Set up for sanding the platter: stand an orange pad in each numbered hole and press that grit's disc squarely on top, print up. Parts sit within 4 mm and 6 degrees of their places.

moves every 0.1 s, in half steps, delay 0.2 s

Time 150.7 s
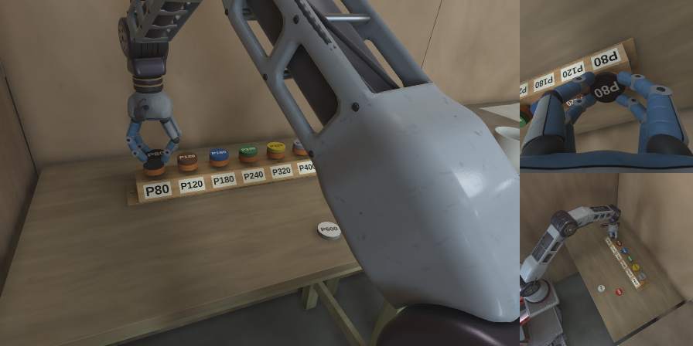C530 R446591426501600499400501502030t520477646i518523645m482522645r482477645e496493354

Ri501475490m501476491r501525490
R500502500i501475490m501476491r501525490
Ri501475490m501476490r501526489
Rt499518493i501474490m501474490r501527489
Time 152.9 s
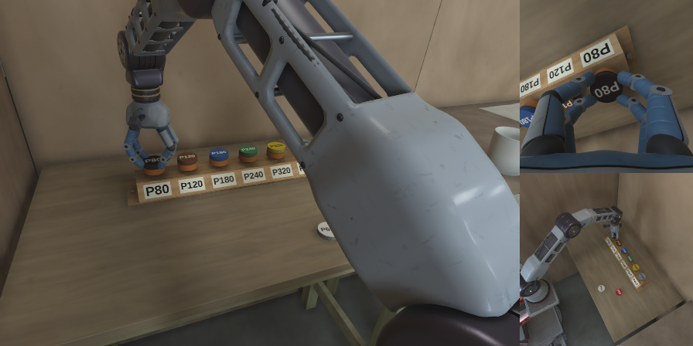C530 R445595428500600500400500501030t519477646i518523646m482523645r482477645e495495356

Ri502473489m502474490r502527489
Ri502473489m502474489r502527489
Ri502473489m502474489r502527489
Ri502473489m502474490r502527489
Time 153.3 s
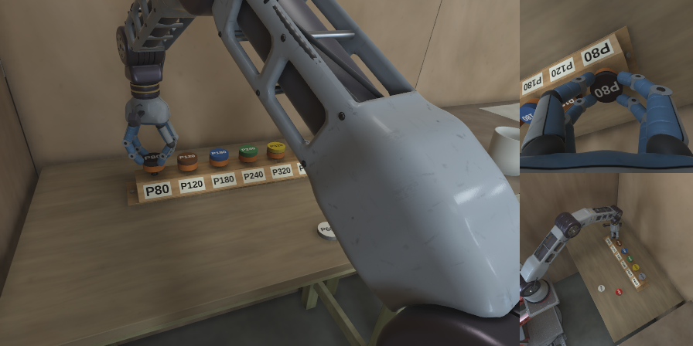C530 R445594428500600500400500501030t519477646i518523646m482523645r482477645e495494356

R500502500t499514495i502479493m502480493r502520493
R500510500t500505498i501493498m501493498r501507498
R500520500t500499500i500500501m500500501r500500501
R500518500i500501500m500501500r500499500
hold
Rt500499500i500500499m500500499r500500499
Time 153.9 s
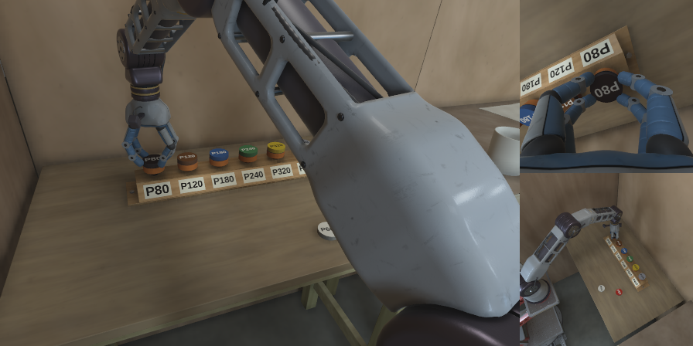C530 R445597428500600500400500501034t519475646i518525646m482524646r482475646e495496356

Rt500497500i500502500m500502500r500498500
Rt500493500i500507500m500507500r500493500
R500492500t499488500i500512500m500513500r500487500
R500454500t499488500i500513500m500514500r500486500
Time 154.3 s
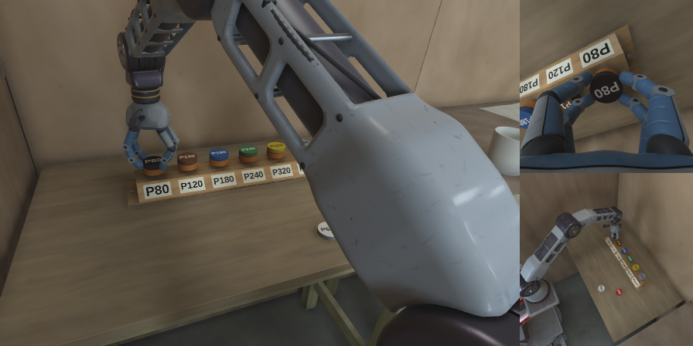C530 R445597428500600500400500501040t519472646i518528646m482527646r482473646e495496356

R502412499502498499500t499489501i500512501m500512501r500487501
R506382498503496500500t500490501i500511501m500511501r500489501
R512372496504492502500t500489500i500511500m500511500r500489500
R525370494507486503500m500508500
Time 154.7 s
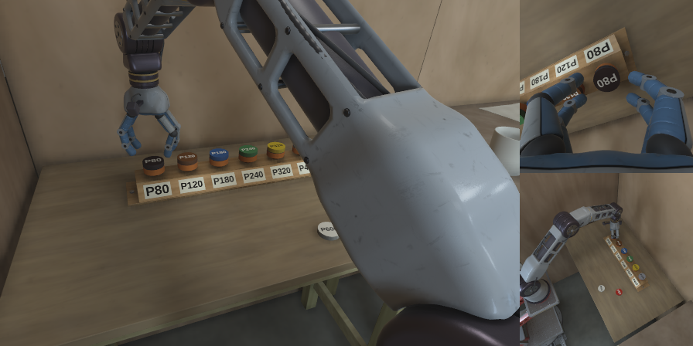C530 R445582427500600501400500500070t518457647i518543647m482543647r482457647e497489353

R537382491512478504500
R555426488517470503500r500498500
R564470486520466503500
R561498486518468502500
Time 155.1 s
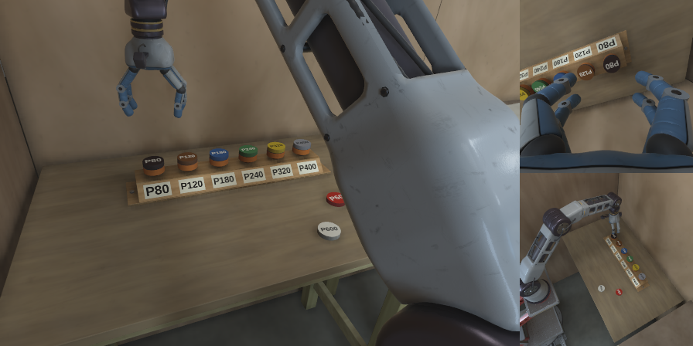C530 R452560426497600509401498485085t518449646i518550646m482550647r482449646e506475343

R548500488516474501500
R530500494510482500500
R516500498507492500500
hold
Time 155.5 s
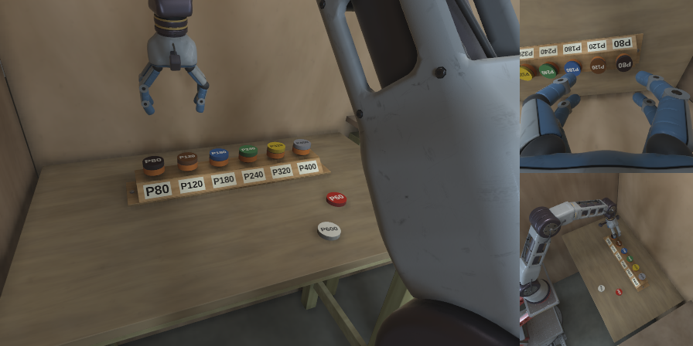C530 R462559424493598519406499467085t518449646i518550646m482550647r482449646e513465336

R502500499500500500500
hold
hold
hold
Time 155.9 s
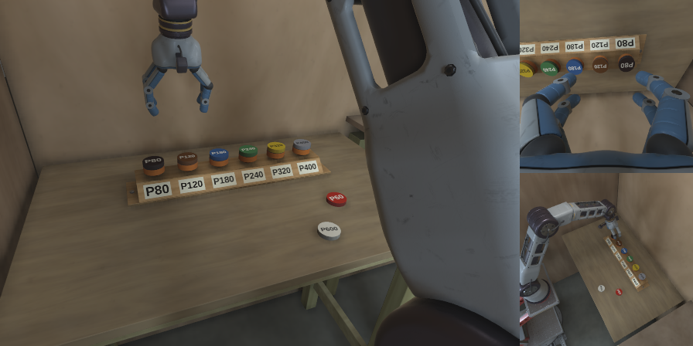C530 R463559424493598519406500466085t518449646i518550646m482550647r482449646e514465335

hold
hold
hold
hold
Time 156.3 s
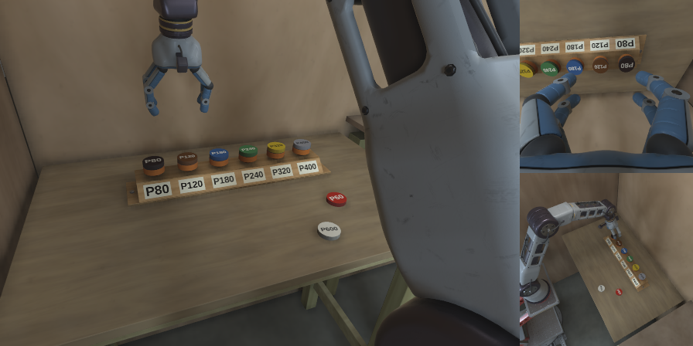C530 R463559424493598519406500466085t518449646i518550646m482550647r482449646e514465335

hold
hold
hold
hold
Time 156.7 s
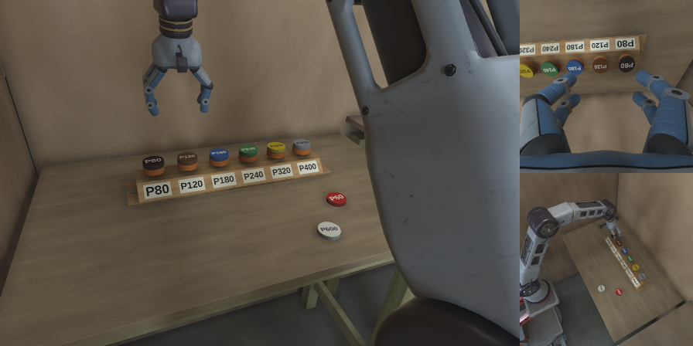C530 R463559424493598519406500466085t518449646i518550646m482550647r482449646e514465335

done
